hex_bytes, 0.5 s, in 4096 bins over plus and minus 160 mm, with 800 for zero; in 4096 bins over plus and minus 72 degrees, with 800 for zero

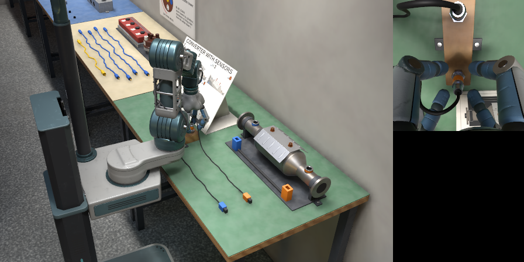R -21 1047 1550, 0 100 0, 29 0 96, 50, tips 0 -34 158, 34 0 158, 0 34 158, -34 0 158. Base. Camera 1118, 0 57 82, 100 0 0

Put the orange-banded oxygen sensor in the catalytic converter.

8027FE850800800800B2D8008278007DE8007FF8007D87FF81C8007FE800800800
